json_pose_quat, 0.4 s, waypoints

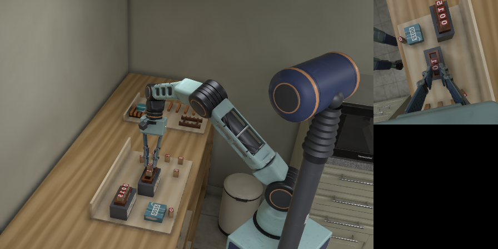R 567 71 128, -17 22 -96, 83 55 -2, 21. Camera -361 907 1091, 57 -63 -53, -71 -70 7
{"arm": {"position": [0.567, 0.071, 0.128], "rotation": [0.130, -0.471, -0.871, -0.056], "gripper": 0.021}}

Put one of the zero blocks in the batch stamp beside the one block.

{"arm": {"position": [0.566, 0.071, 0.120], "rotation": [0.129, -0.471, -0.871, -0.056], "gripper": 0.011}}
